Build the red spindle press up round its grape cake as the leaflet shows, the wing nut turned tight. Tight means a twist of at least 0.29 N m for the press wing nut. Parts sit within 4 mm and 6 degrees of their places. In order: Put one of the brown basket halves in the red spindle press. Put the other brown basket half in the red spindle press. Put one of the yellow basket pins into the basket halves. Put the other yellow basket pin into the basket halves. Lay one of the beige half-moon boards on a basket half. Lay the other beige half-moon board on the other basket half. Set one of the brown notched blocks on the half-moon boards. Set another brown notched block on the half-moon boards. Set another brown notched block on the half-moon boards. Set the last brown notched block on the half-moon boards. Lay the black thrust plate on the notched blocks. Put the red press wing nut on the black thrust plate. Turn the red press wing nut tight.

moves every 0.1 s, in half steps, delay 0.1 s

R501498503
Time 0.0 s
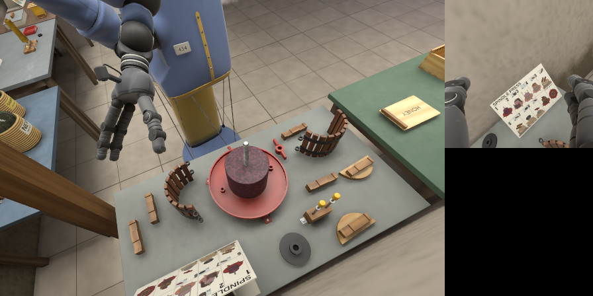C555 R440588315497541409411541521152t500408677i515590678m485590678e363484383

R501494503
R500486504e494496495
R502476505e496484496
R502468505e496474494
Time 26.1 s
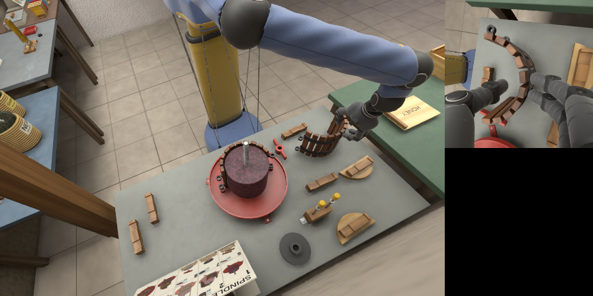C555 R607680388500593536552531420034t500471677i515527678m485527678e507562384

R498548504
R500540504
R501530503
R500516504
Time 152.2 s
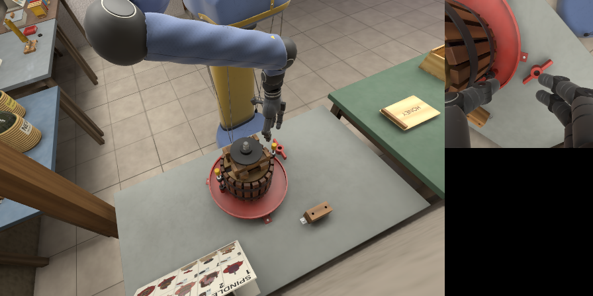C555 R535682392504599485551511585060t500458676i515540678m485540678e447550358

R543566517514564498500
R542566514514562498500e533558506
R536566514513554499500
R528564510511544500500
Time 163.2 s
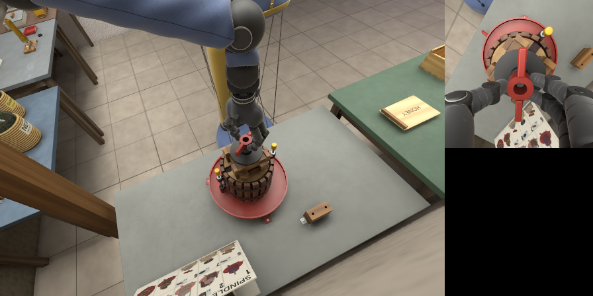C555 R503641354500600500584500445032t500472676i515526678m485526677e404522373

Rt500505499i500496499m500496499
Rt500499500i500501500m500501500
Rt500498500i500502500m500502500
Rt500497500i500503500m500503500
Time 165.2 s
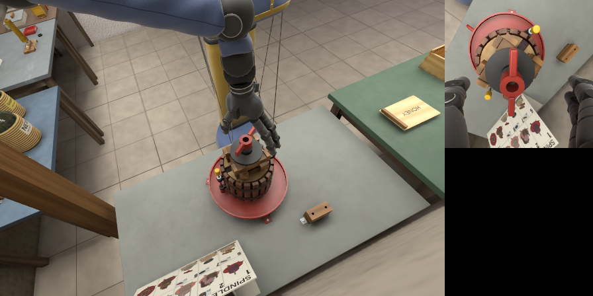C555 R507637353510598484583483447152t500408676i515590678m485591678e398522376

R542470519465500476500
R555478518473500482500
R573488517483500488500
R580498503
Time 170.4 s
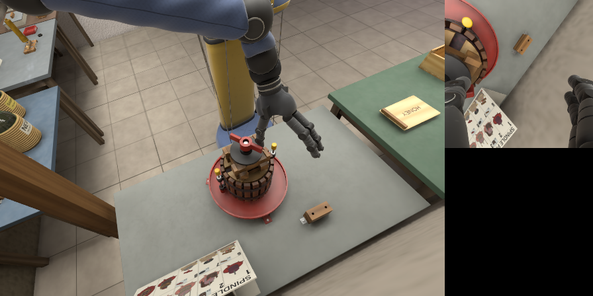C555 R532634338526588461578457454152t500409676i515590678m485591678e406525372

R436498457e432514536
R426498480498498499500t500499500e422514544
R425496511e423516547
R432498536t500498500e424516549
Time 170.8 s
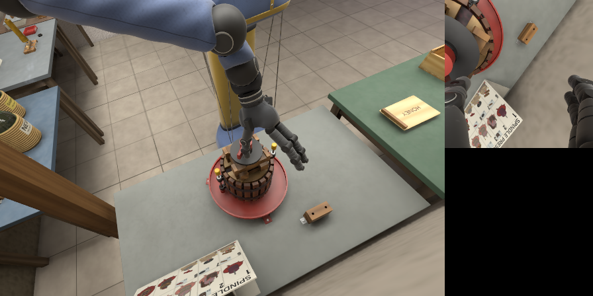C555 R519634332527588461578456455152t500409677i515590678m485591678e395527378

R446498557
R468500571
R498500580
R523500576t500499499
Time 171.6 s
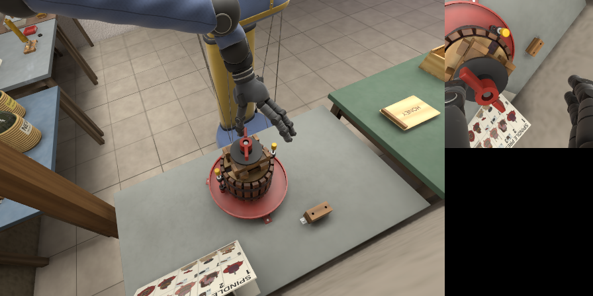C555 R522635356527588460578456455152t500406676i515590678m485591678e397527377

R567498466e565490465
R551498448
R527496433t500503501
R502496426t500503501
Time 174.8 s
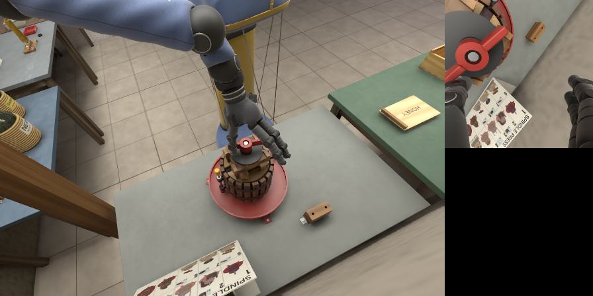C555 R510635338526588460578456455152t500411678i515590678m485591678e384530384

R495498517t500493497
R495498517t500492497
R494498519t500490496
R501496503500500500500t500489495
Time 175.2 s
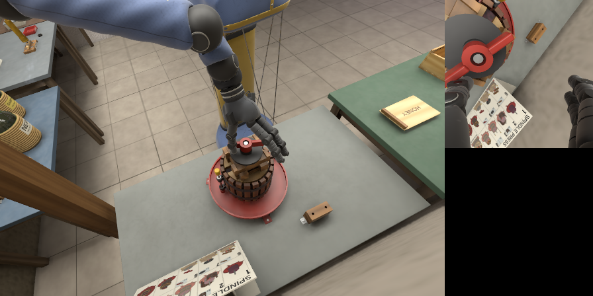C555 R509635339527588460578456455152t500413679i515590678m485591678e383530385

Rt500488494
R502498501502502501500t500490495
hold
hold
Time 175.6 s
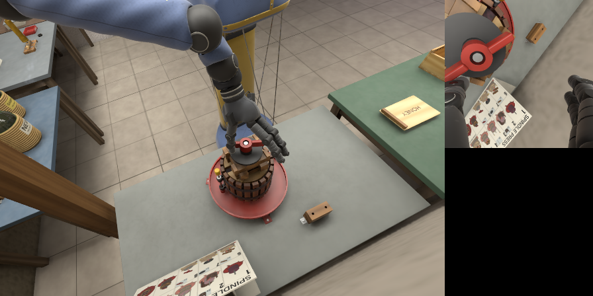C555 R510635338527588460578456456152t500406676i515590678m485591678e383530385

Rt500495497
R498490505
R498470505t500496498
R499446508
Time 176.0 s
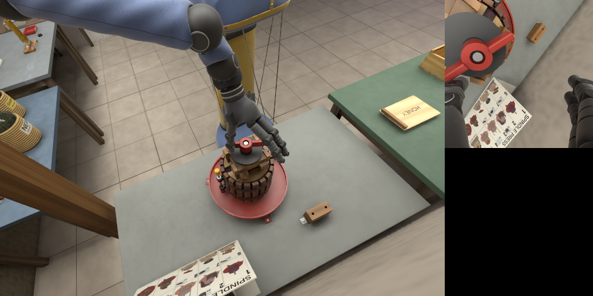C555 R509634338527588460578456456152t500405675i515590678m485591678e383530385

R498426514t500499500
R498422525502502501500t500504502e488476512
R494424539t500506503e484474517
R491434551e480478520
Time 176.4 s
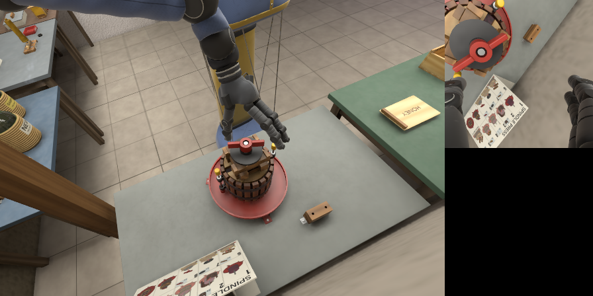C555 R508620342527588460578456455152t500404675i515590678m485591678e381526388

R489444554
R488452552
R489464545
R494474534
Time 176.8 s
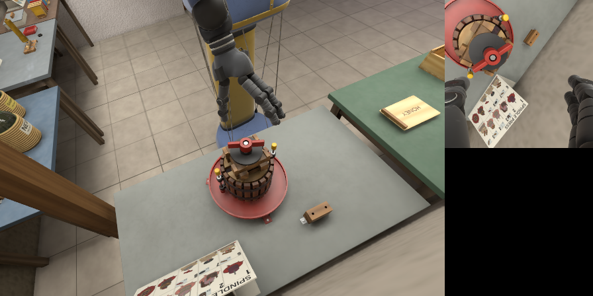C555 R505609353527588460577456455152t500408677i515590678m485591678e377522391

R498486519
hold
R503496503
R503496503
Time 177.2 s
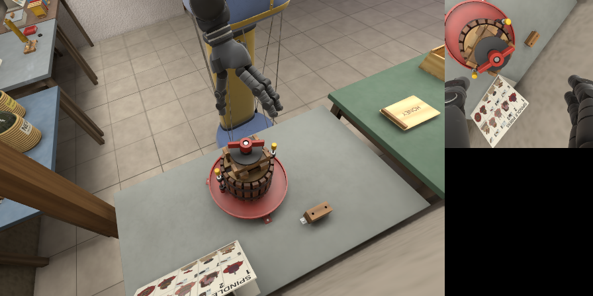C555 R505607356526588461578456454152t500408677i515590678m485591678e376522392

hold
hold
R502496505
hold
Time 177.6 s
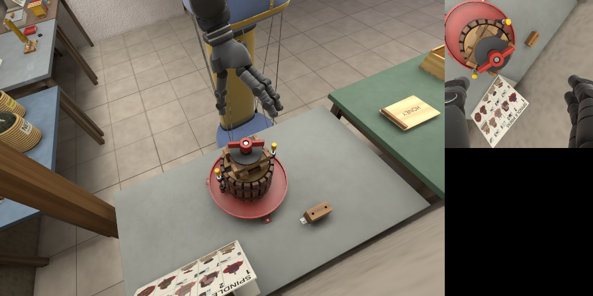C555 R505607356526588461578457454152t500408677i515590678m485591678e376521392

hold
hold
hold
hold
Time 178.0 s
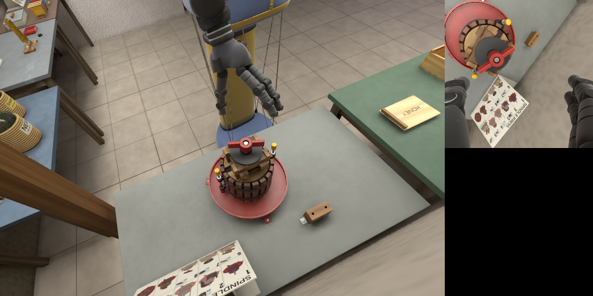C555 R505607356526588461578457454152t500408677i515590678m485591678e377521392

done
